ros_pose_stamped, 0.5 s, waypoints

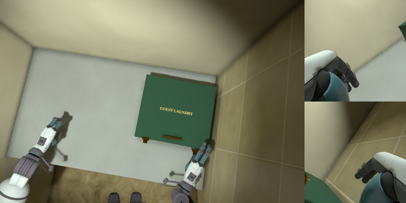R 535 -508 168, 69 -45 -58, 48 -32 82, 112, tips 21 -9 153, 30 124 155, 6 124 155. L 676 238 142, 40 -14 -91, -86 29 -42, 46, tips 21 -25 153, 30 -90 154, 6 -91 155. Base. Camera 629 -265 1330, 15 0 -99, -2 -100 0
right_pose: {position: {x: 0.5348, y: -0.5078, z: 0.1680}, orientation: {x: 0.782, y: 0.421, z: 0.221, w: 0.405}}
right_gripper: {position: 0.1124}
right_thumb: {thumb_x: 0.0208, thumb_y: -0.0088, thumb_z: 0.1533}
right_index: {index_x: 0.0301, index_y: 0.1237, index_z: 0.1551}
right_middle: {middle_x: 0.0056, middle_y: 0.1242, middle_z: 0.1546}
left_pose: {position: {x: 0.6761, y: 0.2384, z: 0.1420}, orientation: {x: -0.571, y: 0.792, z: -0.176, w: 0.126}}
left_gripper: {position: 0.0457}
left_thumb: {thumb_x: 0.0213, thumb_y: -0.0246, thumb_z: 0.1533}
left_index: {index_x: 0.0300, index_y: -0.0905, index_z: 0.1544}
left_middle: {middle_x: 0.0060, middle_y: -0.0909, middle_z: 0.1546}
base: {forward: 0.0000, left: 0.0000, turn_left: 0.000}

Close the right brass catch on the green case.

right_pose: {position: {x: 0.5430, y: -0.5090, z: 0.1782}, orientation: {x: 0.781, y: 0.421, z: 0.221, w: 0.405}}
right_gripper: {position: 0.1119}
right_thumb: {thumb_x: 0.0218, thumb_y: -0.0077, thumb_z: 0.1533}
right_index: {index_x: 0.0300, index_y: 0.1234, index_z: 0.1551}
right_middle: {middle_x: 0.0056, middle_y: 0.1241, middle_z: 0.1546}
left_pose: {position: {x: 0.6763, y: 0.2384, z: 0.1427}, orientation: {x: -0.570, y: 0.792, z: -0.177, w: 0.127}}
left_gripper: {position: 0.0454}
left_thumb: {thumb_x: 0.0219, thumb_y: -0.0240, thumb_z: 0.1528}
left_index: {index_x: 0.0292, index_y: -0.0908, index_z: 0.1546}
left_middle: {middle_x: 0.0061, middle_y: -0.0904, middle_z: 0.1545}
base: {forward: -0.0001, left: 0.0000, turn_left: 0.000}
